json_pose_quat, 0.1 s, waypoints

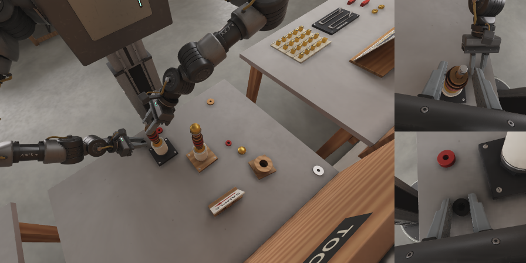R 261 -166 17, -1 71 -71, 100 1 0, 26. L 359 -110 218, -17 -69 -70, -97 25 0, 41. Base. Camera 788 -123 756, -48 22 -85, 57 81 -11
{"right": {"position": [0.261, -0.166, 0.017], "rotation": [0.272, -0.648, -0.658, -0.271], "gripper": 0.026}, "left": {"position": [0.359, -0.110, 0.218], "rotation": [0.304, 0.567, -0.729, 0.236], "gripper": 0.041}, "base": [0.000, 0.000, 0.000]}

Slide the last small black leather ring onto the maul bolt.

{"right": {"position": [0.262, -0.166, 0.019], "rotation": [0.274, -0.650, -0.655, -0.271], "gripper": 0.000}, "left": {"rotation": [0.303, 0.567, -0.729, 0.237], "gripper": 0.059}, "base": [0.000, 0.000, -0.001]}
